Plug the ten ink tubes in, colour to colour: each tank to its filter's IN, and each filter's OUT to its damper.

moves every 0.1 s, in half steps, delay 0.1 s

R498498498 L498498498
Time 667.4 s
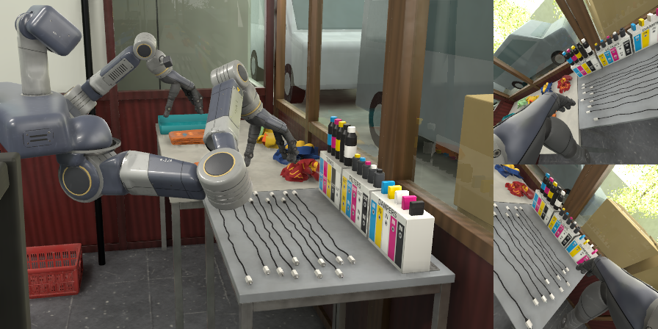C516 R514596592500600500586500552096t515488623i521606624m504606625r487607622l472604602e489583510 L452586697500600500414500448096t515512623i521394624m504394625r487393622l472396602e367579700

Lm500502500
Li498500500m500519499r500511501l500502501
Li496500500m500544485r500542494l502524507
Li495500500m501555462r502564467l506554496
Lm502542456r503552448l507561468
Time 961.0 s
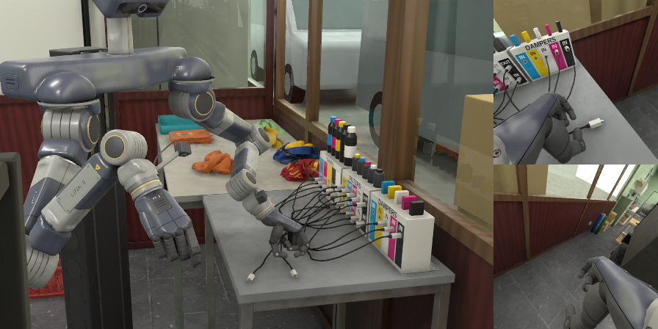C516 R473617494522597513551500414036t515512611i515582613m507544574r490540566l479539560e393624508 L530667600508593463402500479007t518469606i518437608m506457574r490459566l479461559e506610691

L502514484500506500500
L506530469500512500500e517508474
L506532472e515508478
L504526488t500497500i501504500
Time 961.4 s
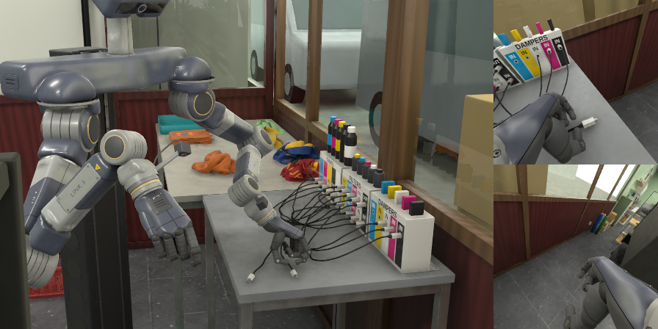C516 R473617494522597513551500414036t515512611i515582613m507544574r490540566l479539560e393624508 L531672596505593463401500485007t518469606i518437608m506457574r490459566l479461559e508611688

L500522498i501505500
L496516501t500497500i500505500
L498508502t500497500i500505500
Li500505500
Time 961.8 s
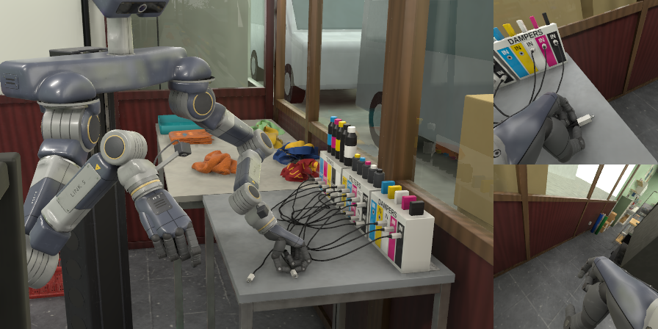C516 R473617494522597513551500414036t515512611i515582613m507544574r490540566l479539560e393624508 L531676595506593463401500485002t518466606i518442608m506457574r490459566l479461559e508612686

L500502502t500498500i501505500
Lt500502500i500501500
Lt501492495i502508495m500500498r500500499l500500499
Lt502483489i504516488m500500497r500500497l500500497
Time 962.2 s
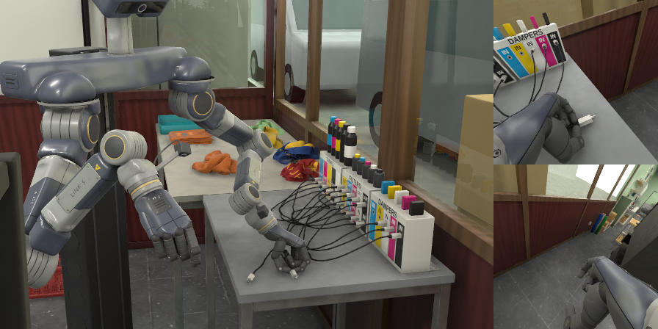C516 R473617494522597513551500414036t515512611i515582613m507544574r490540566l479539560e393624508 L532676595506593463401500485000t518465606i519445608m506457574r490459566l479461559e508612686

Lt503475483i505522482m500500497l501500497
Lt502480488i503518487m500500497r500500497
Lt501484491i503514491m500500497r500500497l501499498
L500496500t501488494i502511494m500500497l501499498
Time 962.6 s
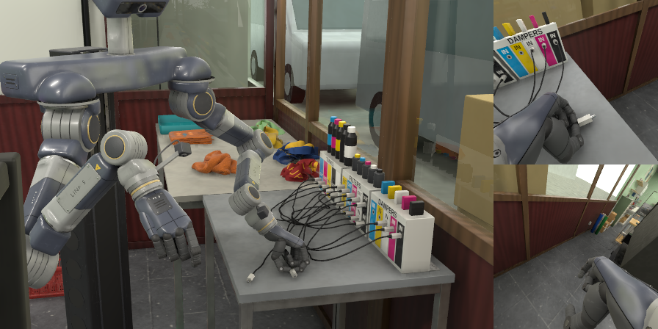C516 R473617494522597513551500414036t515512611i515582613m507544574r490540566l479539560e393624508 L531676595506593463401500485000t518462605i519448606m506456570r490460562l479461556e508612686

L502482502t501489495i502510495m500500497r500500497l500500498
L507464505498498500500i502511494m500500497l500500498
L515444510494482501500m500500497r500499497l500500498
L520430515489464507500e490510499
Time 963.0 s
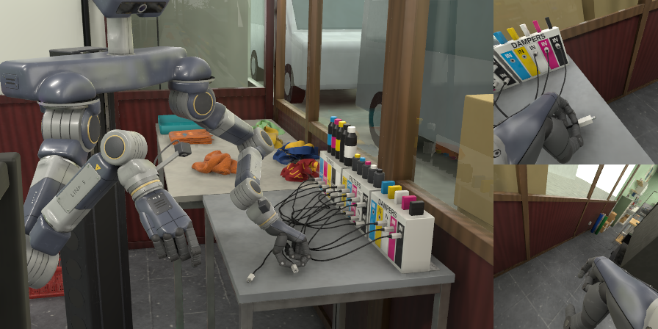C516 R473617494522597513551500414036t515512611i515582613m507544574r490540566l479539560e393624508 L533671595506592462402499482000t517463606i519447607m507456566r490460559l479460554e508611687

L529426522487452510500t502488493m500500497r500499498l500499498e487520492
L539428529485444510500t502485491i503514491m500499498r500499498e483528488
L545436538485442510500t503482489i504516489e482530484
L549448545485442510500t503480487i504518487m500499499r499499499l500499499e486528480
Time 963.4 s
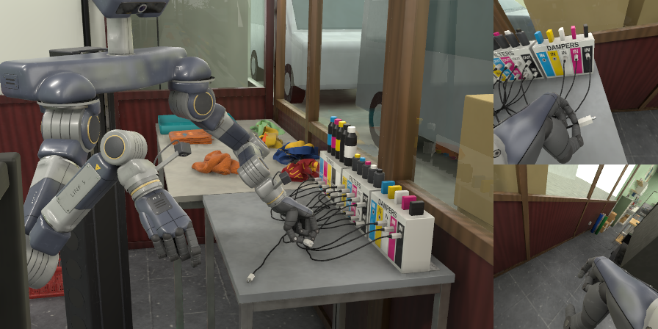C516 R473617494522597513551500414036t515512611i515582613m507544574r490540566l479539560e393624508 L541655601515589456416489448000t517463606i519448607m507456563r490458557l478459551e505615686

L552462547485440510500t504478485i505520485r499499499e491524479
L556472550485440510500t504476483i505522483e497518477
L558482550485442510500i505521483e501514478
L558490550485442510500t503480487i504518487m500499499r500499499l500499499e507512477
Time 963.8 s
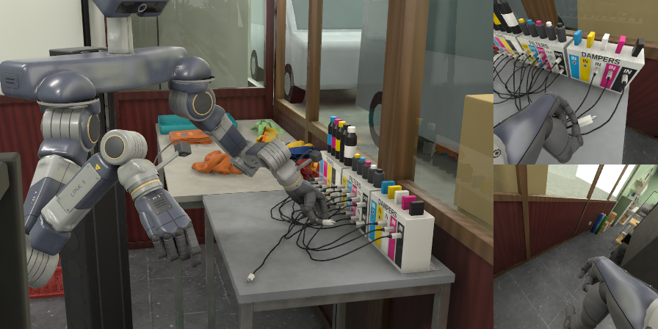C516 R473617494522597513551500414036t515512611i515582613m507544574r490540566l479539560e393624508 L553647611528585456448475419000t517462606i519448607m507455563r490457556l478458551e503620682

L560498548485442510500t502484491i503514491m500499498r500499498e511508475
L561504546485442510500t502486492i503513492r500499499e517504474
L559508540485442510500t502483490i503515490m500501500e522500473
L556512535485442510500t503481488i504517487e524498471
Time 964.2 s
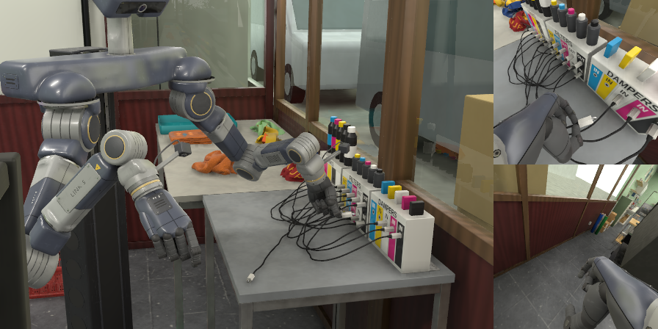C516 R473617494522597513551500414036t515512611i515582613m507544574r490540566l479539560e393624508 L567647621539583461490461408000t517463606i519448608m507454561r490457555l478457550e505622677

L547514526487450508500t504478486i505519485r500500501l501501501e522496473
L536514519489460507500t504476483i505521482m500500501e519494478
L526510514494474503500t505474481i506523480
L521508509498488500500t504476483i505522482
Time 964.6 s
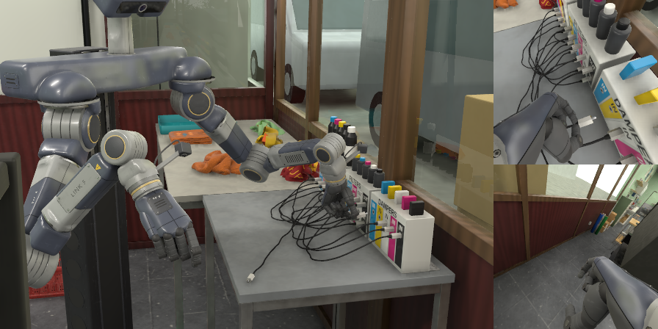C516 R473617494522597513551500414036t515512611i515582613m507544574r490540566l479539560e393624508 L578651627546583468524453415000t517462606i519448608m507455562r490457556l478458551e509621671

L513506506t504480487i505519486m500499499r500499499l500499499
L506502503t503484491i503515490m500499498r500499498
Lt503487493i503512492m500499499
Lr499500500
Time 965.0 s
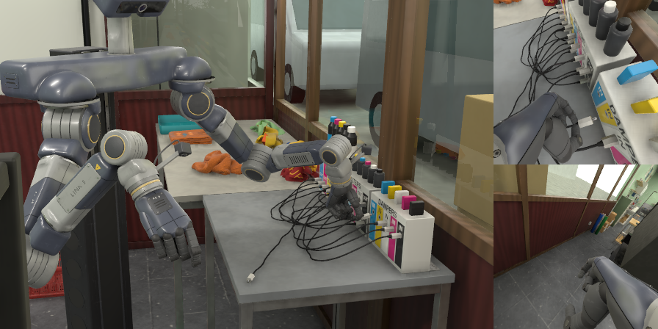C516 R473617494522597513551500414036t515512611i515582613m507544574r490540566l479539560e393624508 L580652627548582469526453416000t516462606i519448608m507454561r490456555l478457550e511621670

Lm500501501r500500501l500501501
hold
hold
hold
L498500500
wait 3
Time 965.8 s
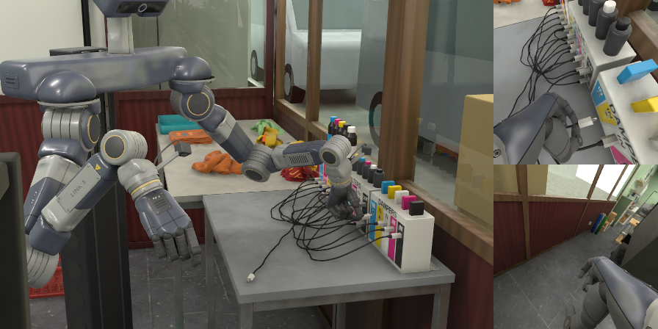C516 R473617494522597513551500414036t515512611i515582613m507544574r490540566l479539560e393624508 L580652627548582469526453416000t516463607i519448608m507455562r490456556l478458551e511621670

L513502506496498516500
L525504509492498527500
L523500507493500519500
L514498504m500500501r500501500l501500500
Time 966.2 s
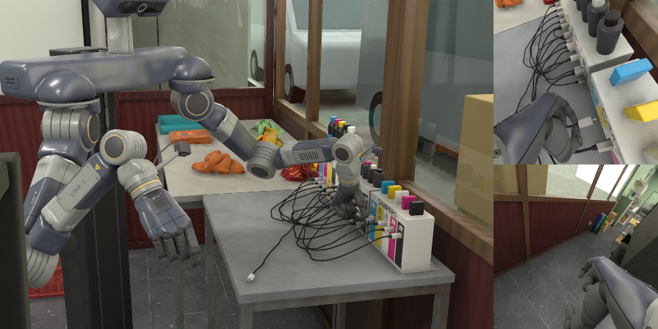C516 R472616494522597513551500414036t515512611i515582613m507544574r490540566l479539560e393624508 L583653628539586467532454417000t516463607i519448608m507455562r490456556l478458551e515618668

L508498503
L504498502
L506498503
L506498501
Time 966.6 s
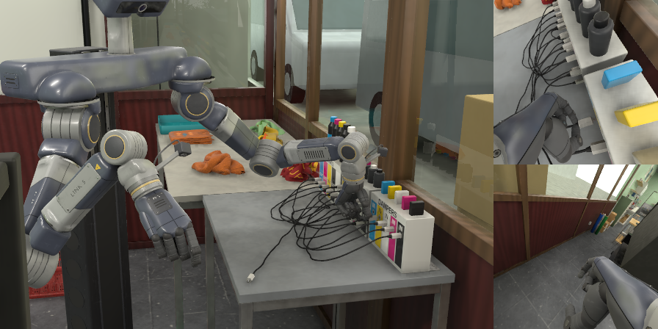C516 R473616494522597513551500414036t515512611i515582613m507544574r490540566l479539560e393624508 L586653629537587466533454417000t516463607i519448608m507455562r490457556l478458551e516616668

L506498501500498498500
L508498503501498496500t503484491i503515490
L508496503501498494500t504482489i504517488
L510494503501496494500t505480486i505519485
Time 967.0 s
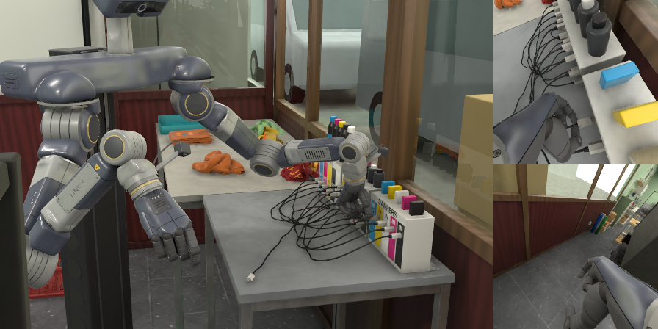C516 R472617494522597513551500414036t515512611i515582613m507544574r490540566l479539560e393624508 L586653629538586467533454418000t515462606i519448608m507455562r490457556l478458551e517616667

L512494504501496494500t506477484i505521483
L513494506501498494500t506475482i506523481
Lt507475481i506524480
hold
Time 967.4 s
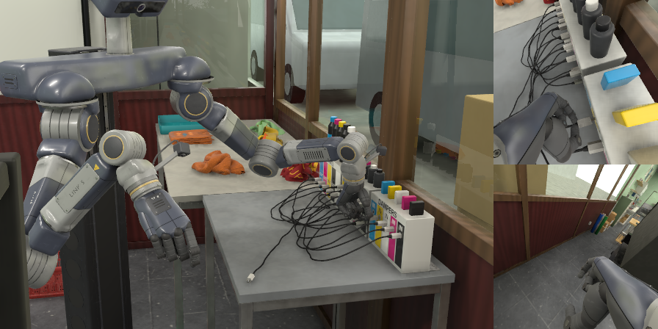C516 R472617494522597513551500414036t515512611i515582613m507544574r490540566l479539560e393624508 L587652629541585468533453418000t515461606i519447608m507455562r490457556l478458551e517616667

Lt507475481
hold
L513494506501500496500
L515494506501498494500
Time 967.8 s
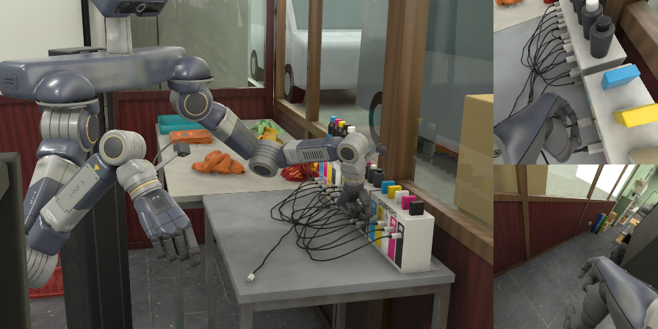C516 R472617494522597513551500414036t515512611i515582613m507544574r490540566l479539560e393624508 L587652629541585468533453418000t515461606i519447608m507455562r490457556l478458551e516616667

L519494507501496492500
hold
hold
L515494506501500496500
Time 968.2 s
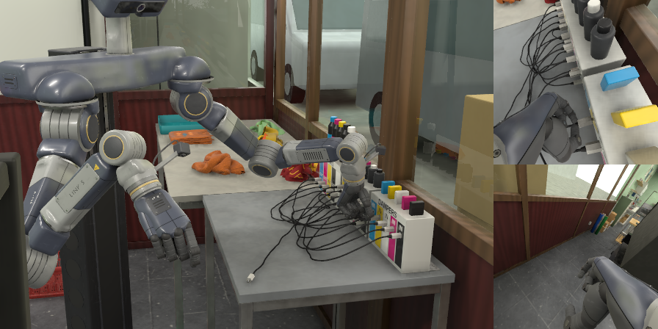C516 R472617494522597513551500414036t515512611i515582613m507544574r490540566l479539560e393624508 L587652629544585469533453418000t515461606i519447608m507455562r490457556l478458551e516616667

hold
hold
L513494506
hold
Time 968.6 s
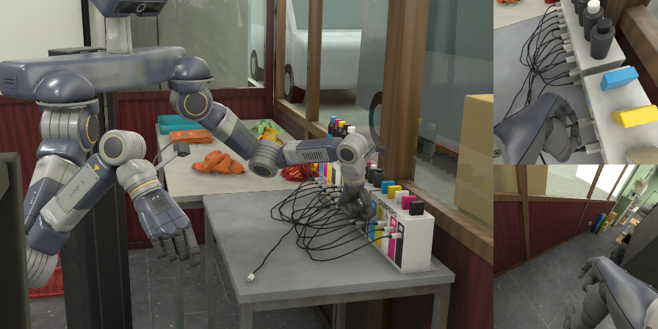C516 R472617494522597513551500414036t515512611i515582613m507544574r490540566l479539560e393624508 L588652629544584469533453418000t515461606i519447608m507455562r490457556l478458551e516616667

L513494506501500496500
L511492507
L511492507501498494500
L515492508501496492500
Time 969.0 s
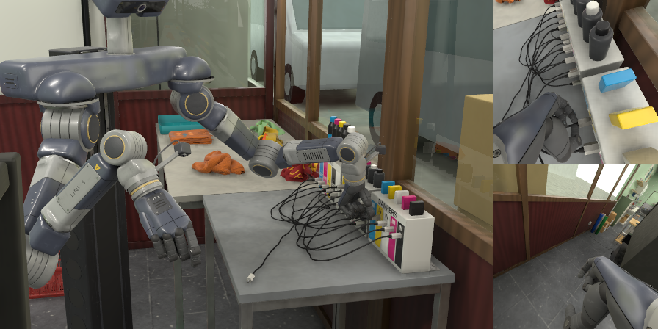C516 R472617494522597513552500414036t515512611i515582613m507544574r490540566l479539560e393624508 L588652629545584469533453418000t515461606i519447608m507455562r490457556l478458551e516616667

L517492506501498492500
L521492507501498494500
L523492507501498494500
L527490510
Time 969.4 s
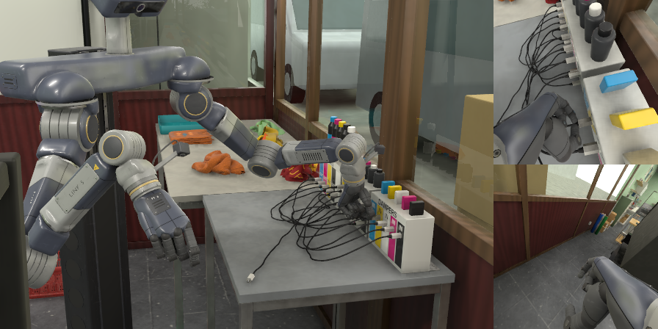C516 R472617494523597513551500414036t515512611i515582613m507544574r490540566l479539560e393624508 L589652629547583471533452419000t515461606i519447609m507455562r490457556l478458551e516617667

L529490510
L533490510e516482504
hold
hold
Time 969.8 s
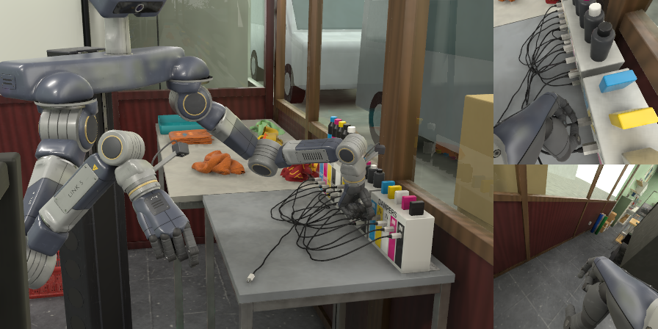C516 R472617494523596513551500414036t515512611i515582613m507544574r490540566l479539560e393624508 L589652629547583471533453419000t515459606i519445608m507455562r490457556l478458551e517616667

L529490510
L511492507
L493494505i506526480
L491494505t506483487i505519486m500501503r500501502l500501501
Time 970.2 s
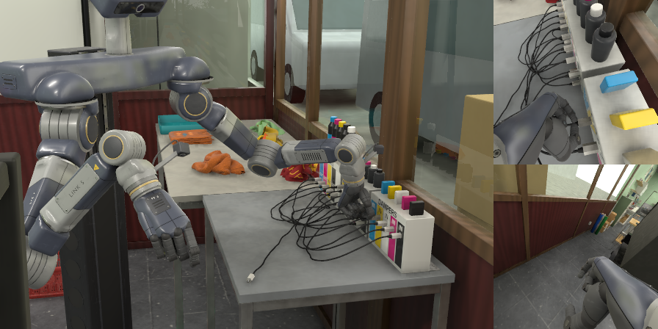C516 R472617494522597513552500414036t515512611i515582613m507544574r490540566l479539560e393624508 L589652629549582471533452419000t515460607i519446609m507455562r490457556l478458551e516616668

L491494505t504496496i501504495m500501506r500502506l501501503
Lt503507500i499493499m500501510l501502507
Lt503508500i499490500r500502508l500501505
Lt502508500i499490500r500501505l500501503
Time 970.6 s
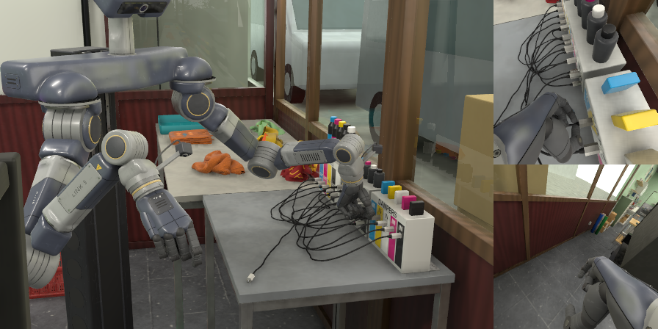C516 R473617494522597513551500414036t515512611i515582613m507544574r490540566l479539560e393624508 L588652630549582471532452419000t517464606i519443607m507457570r490459561l479460555e515617669

Lt500504500i499496500m499500502r500501503l500500502
Lr500500501
Lm500500501l500500502
Lt500499500
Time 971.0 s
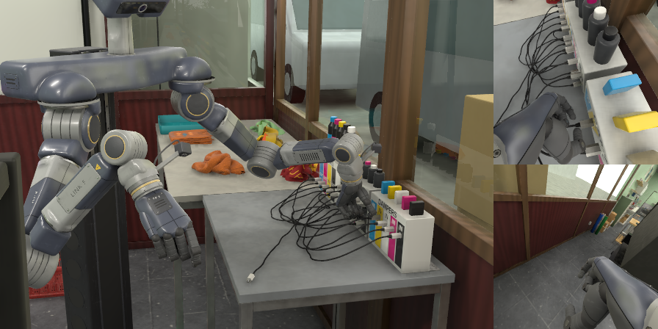C516 R473617494522597513551500414036t515512611i515582613m507544574r490540566l479539560e393624508 L588651630549582471533452419008t518469606i518436607m506457573r490460565l478460558e515617669

L494496499
L482488502
L465478504500502500500
L448476497504518497500
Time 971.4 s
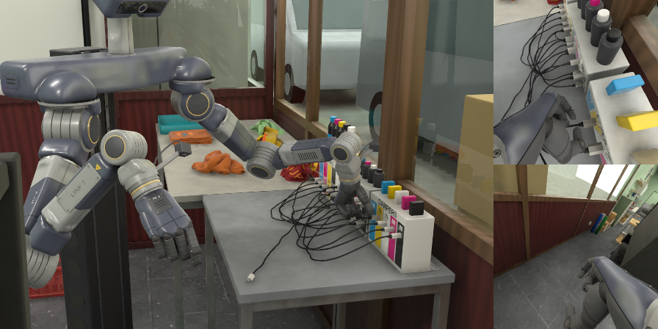C516 R473617494522597513551500414036t515512611i515582613m507544574r490540566l479539560e393624508 L586650630549582471533452419007t518469606i518436607m507457574r490460566l478461559e514618669

L431478489509534493500e466516528
L412484479513550492500e455520537
L397492471515560490500e445524535
L388502461516564488500e439524532
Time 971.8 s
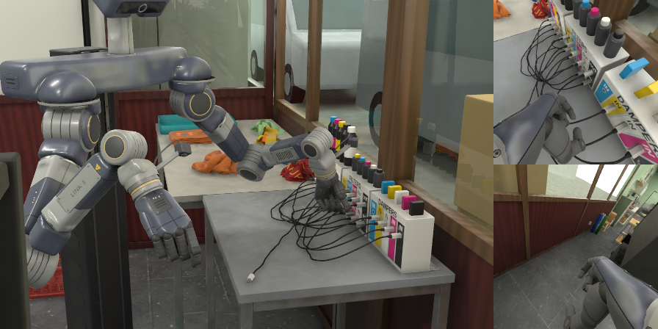C516 R473617494522597513552500414036t515512611i515582613m507544574r490540566l479539560e393624508 L569646626544582464504458410007t518468606i518436607m507457574r490460566l478461559e507622675

L383508453516564488500e446516531
L382514448517562490500e460504531
L384520447517562490500e478492529
L386526445515562490500e500480528
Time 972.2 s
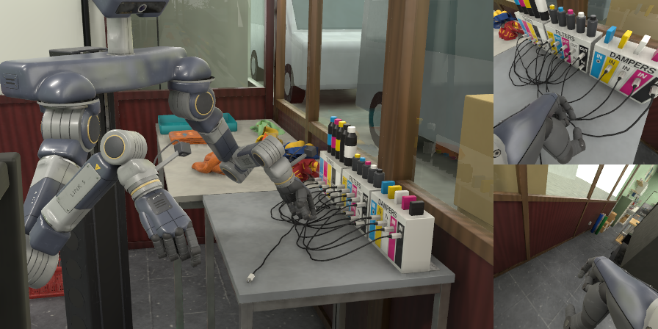C516 R473616494522597513552500414036t515512611i515582613m507544574r490540566l479539560e393624508 L543648616532584456458471414007t518468606i518436607m507457574r490460566l478461559e495625682

L386530445515562490500e524474517
L392534446515564490500
L400540447517566490500
L413542452517566490500
